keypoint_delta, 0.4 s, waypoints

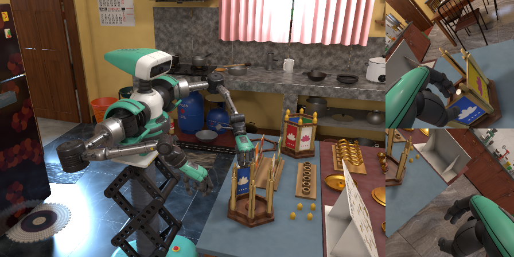R 4 700 1028, 0 100 0, 100 0 -5, 34, tips 15 22 124, 24 71 125, 6 71 125, -10 40 66, -21 39 60. L 217 815 1420, 0 99 -10, -27 10 96, 23, tips 15 -28 125, 24 -66 125, 6 -66 125, -10 -40 66, -22 -39 59. Base. Camera 1031, -1 40 92, 100 2 0

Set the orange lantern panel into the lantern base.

R500500500495500500504500500t500500500i500500500r500500500l501500499 L520454546495500505510500501t500500500i500500500m500500500r500499500l500501500 B500500500
